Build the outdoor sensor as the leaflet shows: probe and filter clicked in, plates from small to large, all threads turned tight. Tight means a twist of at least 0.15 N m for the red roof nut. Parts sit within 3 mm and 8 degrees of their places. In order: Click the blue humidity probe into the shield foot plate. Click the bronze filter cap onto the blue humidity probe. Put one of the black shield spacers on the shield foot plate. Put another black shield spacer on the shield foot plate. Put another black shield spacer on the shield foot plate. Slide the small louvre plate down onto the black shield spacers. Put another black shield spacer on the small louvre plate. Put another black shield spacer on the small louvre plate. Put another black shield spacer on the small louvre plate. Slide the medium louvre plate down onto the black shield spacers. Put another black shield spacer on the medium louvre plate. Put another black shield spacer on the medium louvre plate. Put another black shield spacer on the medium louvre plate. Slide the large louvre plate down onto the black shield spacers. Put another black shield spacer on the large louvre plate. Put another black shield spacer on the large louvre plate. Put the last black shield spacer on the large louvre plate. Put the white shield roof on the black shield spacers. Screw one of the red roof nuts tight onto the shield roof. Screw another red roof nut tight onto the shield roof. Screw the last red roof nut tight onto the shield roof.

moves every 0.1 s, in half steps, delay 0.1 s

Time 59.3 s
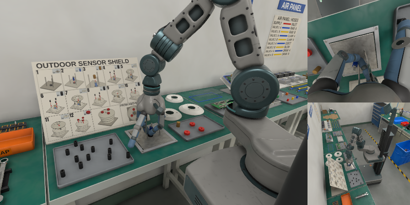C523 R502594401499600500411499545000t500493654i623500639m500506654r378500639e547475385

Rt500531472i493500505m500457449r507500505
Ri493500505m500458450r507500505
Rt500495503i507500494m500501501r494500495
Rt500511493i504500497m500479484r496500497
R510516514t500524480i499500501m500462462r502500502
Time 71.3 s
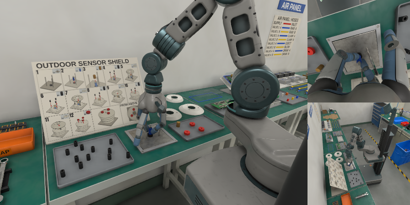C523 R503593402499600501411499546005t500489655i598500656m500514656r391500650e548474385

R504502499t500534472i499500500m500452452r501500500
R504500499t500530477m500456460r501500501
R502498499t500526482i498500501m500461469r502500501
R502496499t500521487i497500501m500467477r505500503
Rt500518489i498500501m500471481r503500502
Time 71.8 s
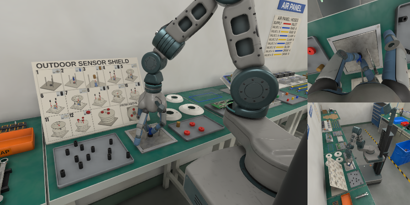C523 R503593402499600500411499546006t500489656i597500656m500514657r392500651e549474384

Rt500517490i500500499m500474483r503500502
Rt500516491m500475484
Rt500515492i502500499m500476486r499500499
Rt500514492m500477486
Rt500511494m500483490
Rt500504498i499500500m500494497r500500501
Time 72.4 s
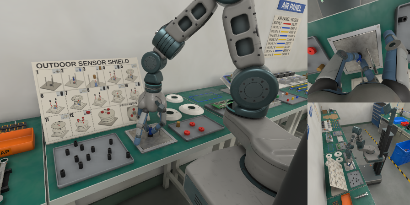C523 R503592402500600500411500546008t500488657i597500656m500515657r395500652e549474384

Rt500499500m500501500
Rt500497500m500503500r502500501
Rt500495500m500504500
Rt500489500i514500493m500507499r492500494
Rt500491501i517500491r488500492
R500500500i520500488m500503500r486500490
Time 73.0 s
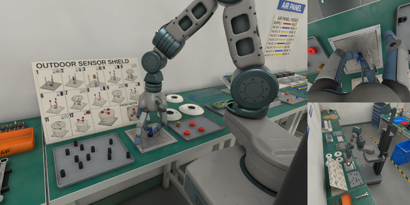C523 R503592402500600500411500546019t500482657i598500655m500520657r395500652e549474384

Ri513500491r488500490
Ri510500492r492500493
Ri507500494r494500495
hold
R500494500
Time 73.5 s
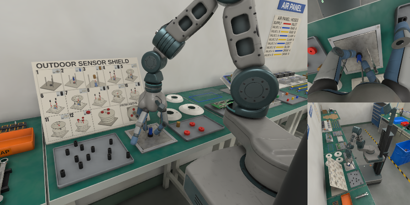C523 R503592402500600500411500546028t500477658i619500642m500524657r379500640e549474384

R500474500
R500450500i501500500
R500422500
R501404502i502500499
R506412505499498498500
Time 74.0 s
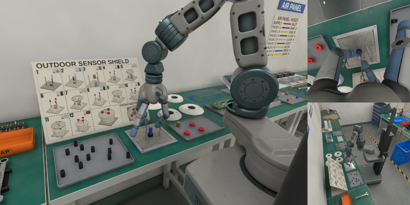C523 R503582402499600500411499546028t500476658i623500639m500523657r376500638e556471382

R514432510499494498500
R534470527500484500500
R555502542500474500500
R568522552499466498500
R572528555499464498500
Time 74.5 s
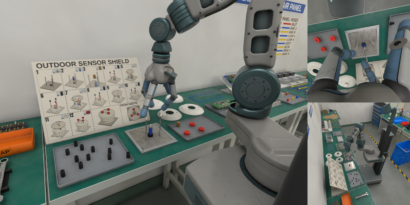C523 R510568407499600500407499536028t500476658i624500638m500523657r376500638e568469379

R574530557500464500500
R574532555500464500500
R562548546502464499500
R547564536502466499500
R525564521502474499500
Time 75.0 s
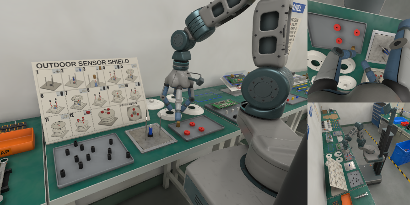C523 R529578421500600500400500502028t500476658i624500638m500523657r376500638e574470384

R511554509502484499500
R503530501502492499500
R500510500
hold
hold
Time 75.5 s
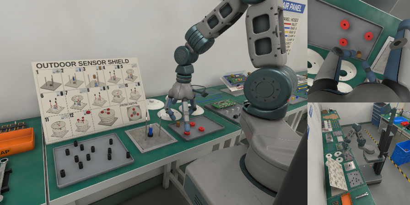C523 R533589424500600500401500488028t500476658i624500638m500523657r376500638e570472390

hold
hold
R499514498498500501500t500505500m500495500
R497528499
R498530501t500506500m500495500
R500522500t500506500m500495500
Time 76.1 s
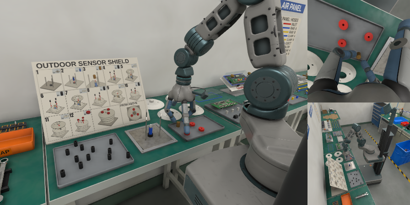C523 R533591424500600500401500488024t500479658i624500638m500522657r376500638e568473391

Rt500506500m500495500
R500504500t500506500m500495500
Rt500502499m500497499
R500498500t500506496i498500502m500490494r502500502
R500478500t500510494i495500505m500483490r505500505
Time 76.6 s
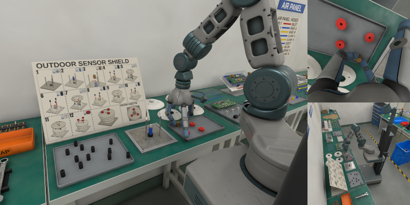C523 R532595424500600500401500488012t500486658i624500638m500517658r376500638e566474393

R500456500t500512493i493500506m500482489r507500506
R491444492500506500500i493500506r507500506
R476440482500512500500i493500506m500483491r507500506
R454446468500520500500i493500505r507500505
R440452454500528500500i494500504r506500504
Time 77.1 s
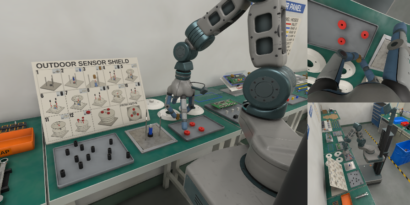C523 R530584423500600500400500493009t500487657i616500645m500515657r384500645e571471387

R432456448499534498500
R430456449499536498500t500510495i494500504m500482490r506500504
R430456449498534501500i493500504r507500504
R432460450498532501500
R443474459500530500500e478502496
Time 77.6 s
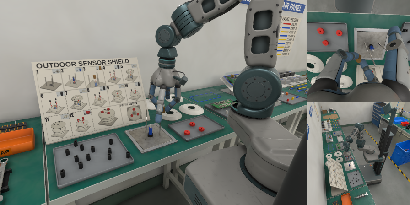C523 R514573411500600500402500519009t500487657i608500650m500515657r392500650e567469380

R459494469500524500500i496500502r504500502
R480526483498518501500i495500502r505500502
R492554494498514501500
R498560501501512502500i496500502r504500502
R500548500501508502500
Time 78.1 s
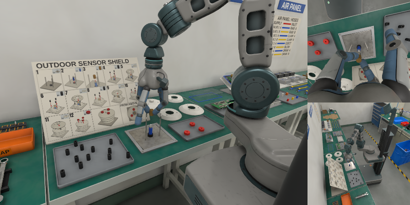C523 R503574402501600500409501542009t500487657i600500655m500515657r400500655e560470381

R502526499
R500510500
hold
hold
hold
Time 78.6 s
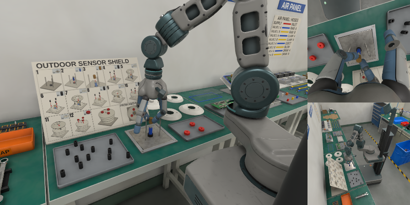C523 R503581402500600500411500546009t500487657i598500656m500515657r402500656e556471382

R502502499
R501506497500502500500
R499510498
R500510500500500500500
R501510502
R500510500
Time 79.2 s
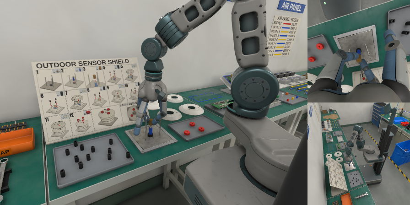C523 R503582402500600500411500546009t500487657i598500656m500515657r402500656e555471382

R500510500
R500510500
R500510500
R500508500
hold
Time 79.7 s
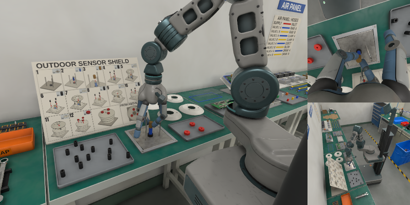C523 R503585402500600500411500546009t500487657i598500656m500515657r402500656e554472383

hold
hold
Rt500520488i504500498m500467477r496500498
Rt500532475m500453455
Rt500538467i502500499m500448442r498500499
R500502500i499500500r501500500
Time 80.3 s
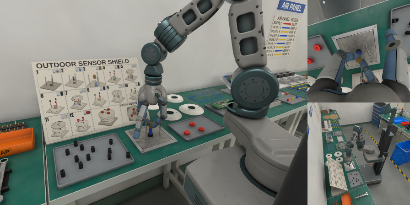C523 R503586402500600500411500546007t500488656i600500654m500514656r400500655e553472383

R500504500t500537469i498500501r502500501
R500506500i498500501m500448442r502500501
R500508500i498500501
R500512500
R500516500
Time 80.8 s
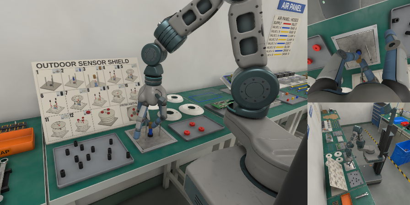C523 R503586402500600500411500546006t500488655i598500655m500514656r402500655e553472383

R500518500
R500518500t500537468m500449444r501500500
R500520500
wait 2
R500510500t500536471m500450448
R500500500t500532476i498500501m500454457r501500501
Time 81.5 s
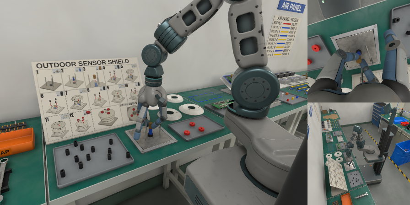C523 R503587402499600500411499546006t500488655i598500656m500514656r403500656e552472383

R500498500t500528481i497500501m500459465r502500501
R500496500t500523485m500464473r503500501
R500494500t500519489m500471480r502500501
Rt500517490i501500500m500473483r499500500
Rt500516491m500475484
Rt500515491m500476485
Rt500515492m500477486
Rt500514493i501500499m500478487
R500500500
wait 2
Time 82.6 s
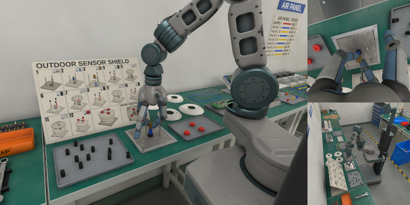C523 R503586402500600500411500546008t500487657i597500656m500515657r403500656e553472383

hold
Rt500512493m500482489
R500498500t500505497m500492496
R500496500t500499500m500501500
R500496500t500497500m500503500
Rt500496500m500504500
Rt500493500i511500494m500506500r489500494
Rt500493500i518500490r485500492
Rt500495501m500503500r485500491
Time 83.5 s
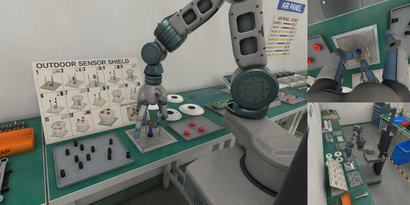C523 R503585402500600500411500546016t500483657i597500655m500519657r403500656e553472383

Ri516500489r486500490
Ri511500491r488500491
Ri509500493r489500491
R500498500
Rr496500496
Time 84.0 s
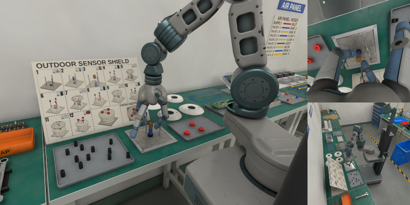C523 R503586402500600500411500546026t500477658i621500640m500522657r380500642e553472383

R500480500i501500499
R500456500
R500434500
R498422501
R483438493500498500500
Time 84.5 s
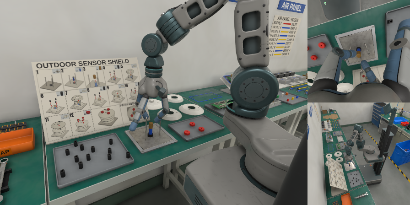C523 R503579402500600500411500546026t500477658i624500638m500522657r377500638e558470381

R463466482500494500500
R437490471499490498500
R415504463499486498500
R405508458500484500500
R405510456500484500500
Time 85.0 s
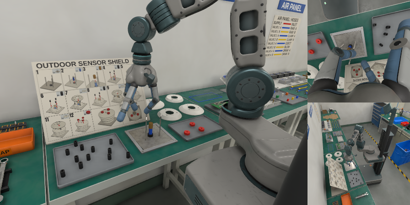C523 R491569397500600500408500540026t500477658i624500638m500522657r376500638e552471379

R412522460500484500500
R422540465501486502500
R446562475501490502500
R471576486
R488574495
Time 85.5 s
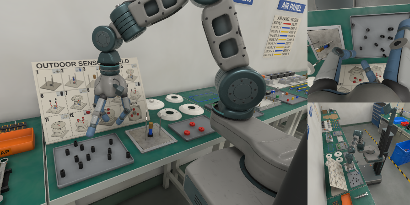C523 R470575388501600500404501528026t500477658i624500638m500522657r376500638e531476377

R498558501
R503534501
hold
hold
hold
